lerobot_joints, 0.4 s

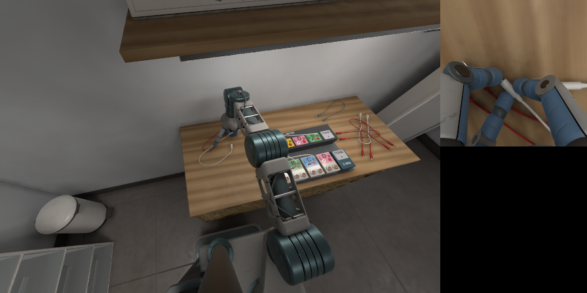R joints -64 -29 64 44 1 72 -120, 107 683 19, 1 0 -100, -85 -53 0, 128, tips 0 -33 157, 12 0 159, 0 114 146, -12 0 159. Torso joints 523. Base. Head 78 60. Camera -46 228 698, 10 49 -87, 98 -21 0
{"j1.pos": -64.1, "j2.pos": -28.9, "j3.pos": 64.3, "j4.pos": 44.0, "j5.pos": 1.0, "j6.pos": 71.8, "j7.pos": -120.1, "grip.pos": 80, "thumb_x.pos": 0.0, "thumb_y.pos": -32.7, "thumb_z.pos": 157.4, "index_x.pos": 11.8, "index_y.pos": 0.0, "index_z.pos": 158.9, "middle_x.pos": 0.0, "middle_y.pos": 114.2, "middle_z.pos": 145.8, "ring_x.pos": -12.5, "ring_y.pos": 0.0, "ring_z.pos": 158.8, "t1.pos": 522.9, "forward.pos": 0.0, "left.pos": 0.0, "turn_left.pos": 0.0, "pan.pos": 78.1, "tilt.pos": 60.0}

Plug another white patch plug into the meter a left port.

{"j1.pos": -63.6, "j2.pos": -29.1, "j3.pos": 63.4, "j4.pos": 43.2, "j5.pos": -0.5, "j6.pos": 73.3, "j7.pos": -128.7, "grip.pos": 80, "thumb_x.pos": 0.0, "thumb_y.pos": -33.0, "thumb_z.pos": 157.6, "index_x.pos": 2.0, "index_y.pos": 0.0, "index_z.pos": 152.9, "middle_x.pos": 0.0, "middle_y.pos": 113.8, "middle_z.pos": 145.7, "ring_x.pos": 2.4, "ring_y.pos": 0.0, "ring_z.pos": 149.8, "t1.pos": 522.8, "forward.pos": -0.1, "left.pos": 0.0, "turn_left.pos": 0.0, "pan.pos": 78.0, "tilt.pos": 60.0}
